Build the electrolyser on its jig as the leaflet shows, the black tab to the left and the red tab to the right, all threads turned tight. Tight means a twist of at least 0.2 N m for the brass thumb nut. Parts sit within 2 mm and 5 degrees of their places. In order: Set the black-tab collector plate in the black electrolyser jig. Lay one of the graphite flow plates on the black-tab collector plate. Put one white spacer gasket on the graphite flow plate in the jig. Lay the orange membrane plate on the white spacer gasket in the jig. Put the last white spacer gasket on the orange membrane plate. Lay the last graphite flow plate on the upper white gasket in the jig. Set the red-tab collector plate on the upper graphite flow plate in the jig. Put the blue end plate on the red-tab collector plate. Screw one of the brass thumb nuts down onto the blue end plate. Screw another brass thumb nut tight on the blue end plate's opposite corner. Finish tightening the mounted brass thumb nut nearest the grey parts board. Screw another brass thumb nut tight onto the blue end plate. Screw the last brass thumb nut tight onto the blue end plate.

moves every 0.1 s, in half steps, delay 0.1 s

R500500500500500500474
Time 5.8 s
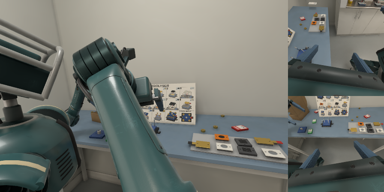C512 R494535350522561576598487482110e506554260 L456548427572556459444512418110e377576474

R501500498498498499500
R504500497496494500500
R506502496491488500500
R508504493487480500500
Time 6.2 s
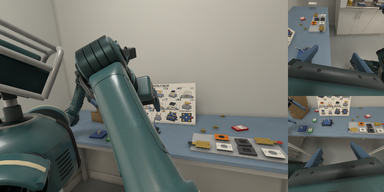C512 R495535350520562575598486486085e506554260 L456548427572556459444512418110e377576474

R511502492482476500500
R512502490480474499500
R512504490479474498500
R512504488479474498500
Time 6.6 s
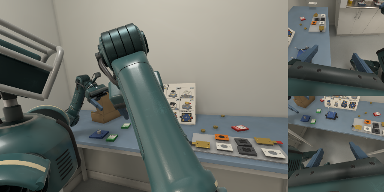C512 R497536348507572569599485505084e508554263 L456548427572556459444512418110e377576474

R515504487478472500500e507488517
R515502487479472501500e502478510
R512502488480474499500e500476504
R512502488480476499500e498472504
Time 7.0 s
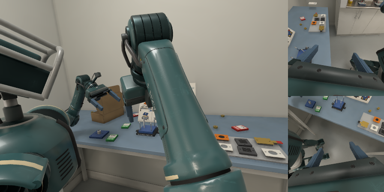C512 R500536345494582557596488526084e509551267 L456548427572556459444512418110e377576474

R512502490485480499500e498476504
R508502493489486499500e497482501
R504502495e498492499
R501500498498498499500e498494499
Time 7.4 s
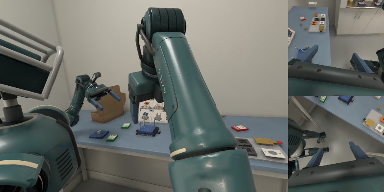C512 R502537343488587548591491540084e509546268 L456548427572556459444512418110e377576474

hold
R500500500
hold
R500498500 L500496500
R500488500e502488501 L500488500e500488500
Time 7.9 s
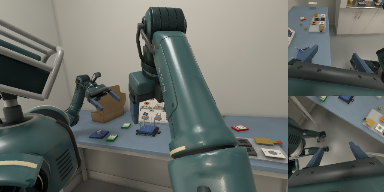C512 R502537343488587547591491540084e508545268 L456548427572556459444512418110e377576474

R500476500e500474500 L500476500e501478498
R500464500e500462500 L500464500e501466498
R500454500e500454500 L500454500e500454500
R500444500e500446504 L500446500e498442504
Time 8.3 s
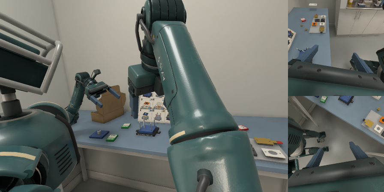C512 R502532343488587547591491540084e508541268 L456543427572556459444512418110e377572474

R500446500e501450507 L500446500e496442503
R500454500e501454503 L500452500e497450501
R500454500e500454500 L500454500e500454500
R500458500e500456500 L500458500e502460501
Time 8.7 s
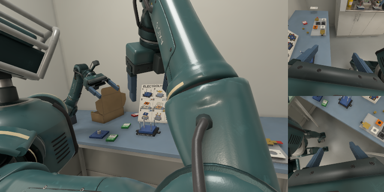C512 R502521343488587547591491540084e509530269 L456532427572556459444512418110e376560475

R500460500e500460500 L500462500e500462500
R500460500e500460500 L500460500e500460500
R500460500e500458500 L500460500e500460500
R500458500e500458500 L500458500e500460500
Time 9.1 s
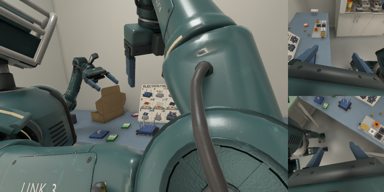C512 R502512343488587547591491540084e509522268 L456524427572556459444512418110e376551475

R500460500e500458500 L500460500e500460500
R500460500e500458500 L500460500e500460500
R500462500e500460500 L501462498e500462500
R500458500e502458501 L501458498e500458500
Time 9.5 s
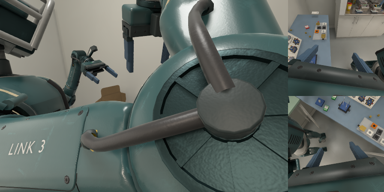C512 R502504343488587547591491540084e508513268 L456515427572556459444512418110e376543475

R500456500e500456500 L500456500e500458500
R500458500e500456500 L500458500e503460499
R500466500e500462496 L500466500e504470497
R500478500e500472496 L500478500e504480497
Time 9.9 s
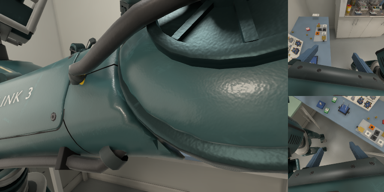C512 R502495343488587547591491540084e509504268 L456506427572556459444512418110e376534475

R500490500e499486497 L500490500e501492498
hold
hold
hold
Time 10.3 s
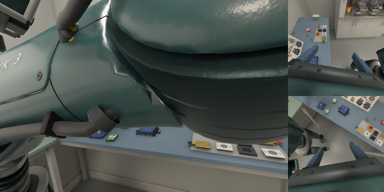C512 R502492343488587547591491540084e508501268 L456503427572556459444512418110e377532474

B505498505
B515495515
B527491528
R508502502499500502500 B538487539
B547484548
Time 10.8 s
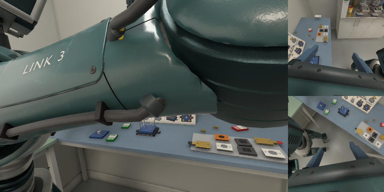C512 R507492348486587547589490544084e517500273 L457503430574556462447513416110e377532474

B555482556
B561481562
B565480566
B565480567
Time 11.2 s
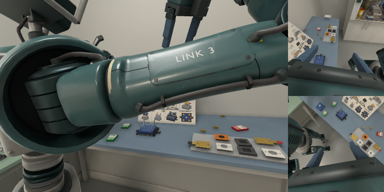C512 R528492367479587544582491557084e549500295 L466503440579556474461513409110e380532471

B564480566
B560481562
B555483556
B547485548
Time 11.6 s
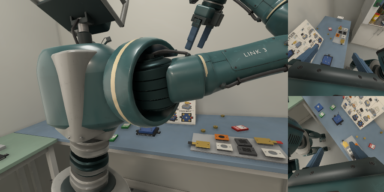C512 R549492395471587539569491572084e583500328 L475503456582556489479512403110e383532469

B537488539
B526491528
B515495516
hold
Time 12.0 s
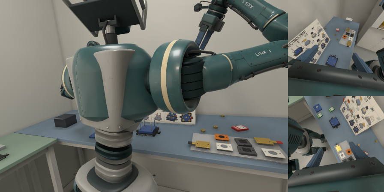C512 R559492415466587535560492579084e601500352 L478503466583556499490512401110e386532469

hold
hold
hold
hold
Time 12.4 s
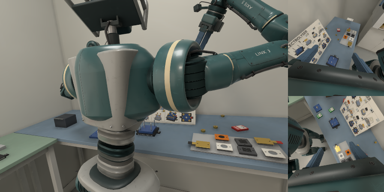C512 R559492416466587535560491580084e602500354 L478503466583556500491512401110e386532469

R502518501e502502487
R501538498498498499500e504508473
R503568499496494498500e507524463
R505592498496492498500
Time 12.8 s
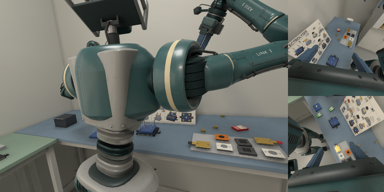C512 R559496416466588534559491580084e603501351 L478503467583556500491512401110e386532468

R507608499495492497500
R507612499495492497500
R506612501495492497500
R505612498495494497500
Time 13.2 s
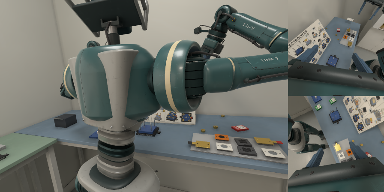C512 R560517416466589529554493584084e604511344 L478503467583556500491512401110e386532469

R505612498495494496500
R505612498495492496500
R507612499495492497500
R507612499495492497500
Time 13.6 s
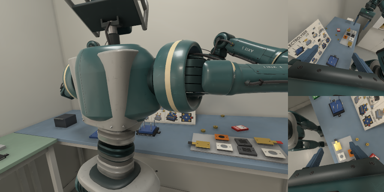C512 R561540416467591525550495587084e603520338 L478503467583556500491512401110e386532469

R507612499495492497500
R505610498495492496500
R507610499495494496500
R506610501495494497500
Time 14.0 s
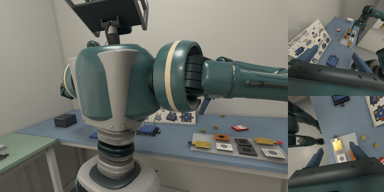C512 R563564415467593519544498590084e602528335 L478503467583556500491512401110e386532469

R506610501495494497500
R504602500497492496500
R503578499
R503550499
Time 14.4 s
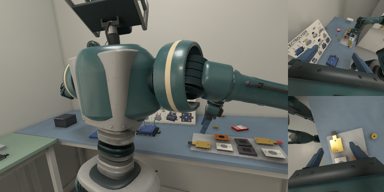C512 R564586415468594514539500592084e600535335 L478503467583556500491512401110e386532469

R501524498498500499500
R500508500
hold
hold
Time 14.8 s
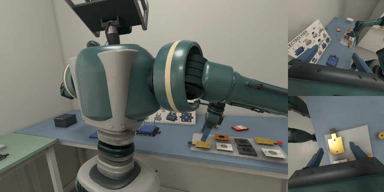C512 R564593415468594513539500592084e599538335 L478503467583556500491512401110e386532469

hold
hold
R500498500
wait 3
R496516498500500500484
R494532499
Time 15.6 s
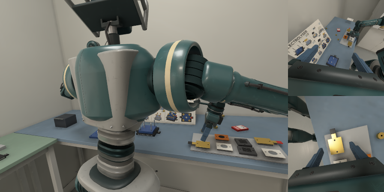C512 R564593415468594513539500592084e600538335 L478503467583556500491512401110e386532469

R492542498
R494540499
R496532498
R498524499
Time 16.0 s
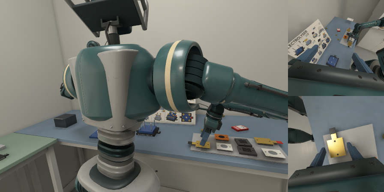C512 R563600415468594513539500592068e599541335 L478503467583556500491512401110e386532469

hold
hold
R500500500
R500500500500500500480
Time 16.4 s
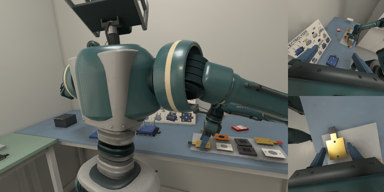C512 R562603415468594513539500592068e598542335 L478503467583556500491512401110e386532469

hold
hold
hold
hold
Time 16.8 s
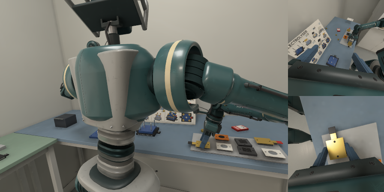C512 R562603415468594513539500592055e598542335 L478503467583556500491512401110e386532469

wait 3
R500486500
R497468501
R488440510
R476424522
R456430541
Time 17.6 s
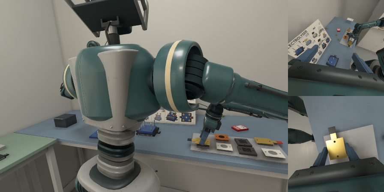C512 R562597415468594513539500592055e599540336 L478503466583556500491512401110e386532469

R438448554
R426462564500498500500e492508594
R423468567
R423472567
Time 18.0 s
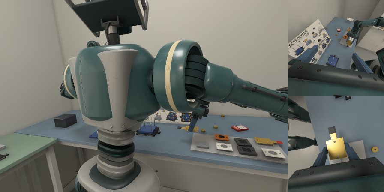C512 R550585426469594513538500592055e599540351 L478503467583556500491512401110e386532469

R423474567502498501500
R423476567
R421478566
R421482566
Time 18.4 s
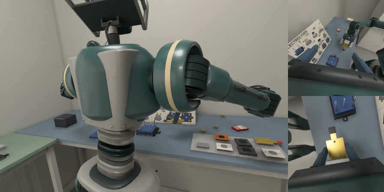C512 R534580440468594513537500593055e593542372 L478503467583556500491512401110e386532469

R422482569500498500500
R422482569
R420484568
R421488566
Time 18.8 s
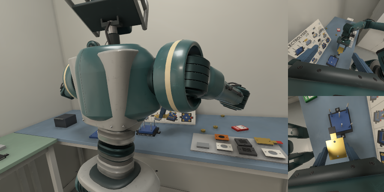C512 R517576454468594512536501593055e581540391 L478503467583556500491512401110e386532469

R422496564
R430508557503498499500
R441518547
R465526527
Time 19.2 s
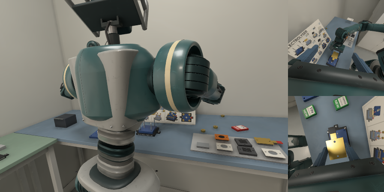C512 R501575467468594512536500593055e567538405 L478503467583556500491512401110e386532469

R486528511
R499520502
R502506501
hold
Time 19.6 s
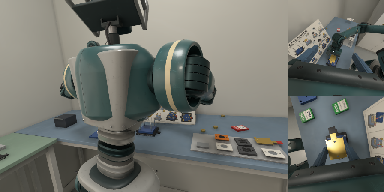C512 R496580471468594512535500594055e562539407 L478503467583556500491512401110e386532469

hold
R502512501
R501526503
R501536503
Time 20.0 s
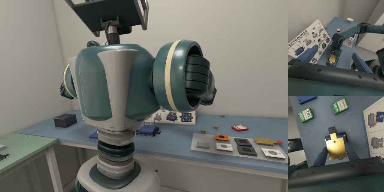C512 R496582471468594512535500594055e562539407 L478503467583556500491512401110e386532469

R499538502
R500532500
R500528500
R502526501
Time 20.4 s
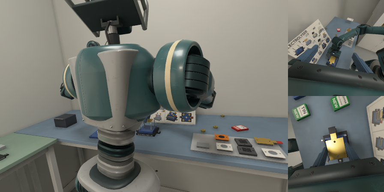C512 R496589471468594512535500594055e561543406 L478503467583556500491512401110e386532469

R500530500
R500540500
R500546500
R502536501
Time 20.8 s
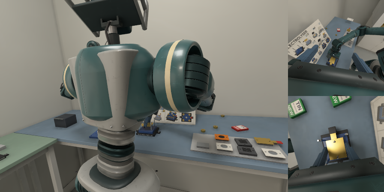C512 R496597471468594512535500594055e560545405 L478503467583556500491512401110e386532469

R500520500
R500508500
hold
hold
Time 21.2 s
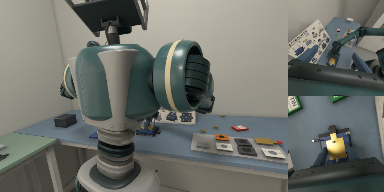C512 R496601471468594512535500594055e559548404 L478503467583556500491512401110e386532469

R500500500500502500510
R500500500500502500508
R500500500500500500500
hold
R500498500
R500484500
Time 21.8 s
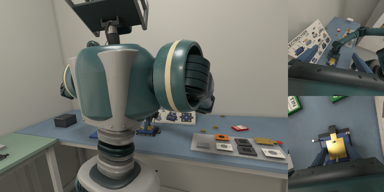C512 R496601471468594512536500593063e559548404 L478503467583556500491512401110e386532469

R500462500
R503432499
R509412495500504500507
R537424483500514500500e543478485
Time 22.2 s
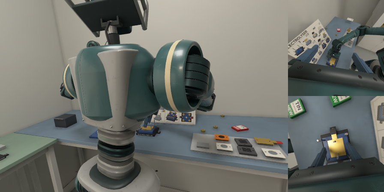C512 R497593471468594512536500593063e561544405 L478503467583556500491512401110e386532469

R569450467499526502500
R593476456499534502500
R601490453499536502500
R603502452498536499500
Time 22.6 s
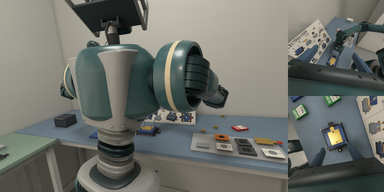C512 R509581466470594518551500586070e573542399 L478503467583556500491512401110e386532469

R602506454498536499500
R602508454498538499500
R604510455500538500500
R604512455499538502500
